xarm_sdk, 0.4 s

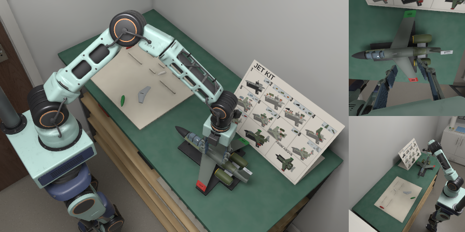R 436 -361 146, 1 0 -100, 33 -94 1, 66. Base. Camera -74 -754 1203, 38 47 -80, 78 -62 0
arm.set_servo_cartesian([435.8, -360.7, 145.7, 179.6, -0.4, 19.4])
arm.set_gripper_position(406)
base.move(0.0, 0.0, 0.0)

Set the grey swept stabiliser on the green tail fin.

arm.set_servo_cartesian([442.9, -240.1, 144.5, 180.2, -0.1, 43.6])
arm.set_gripper_position(696)
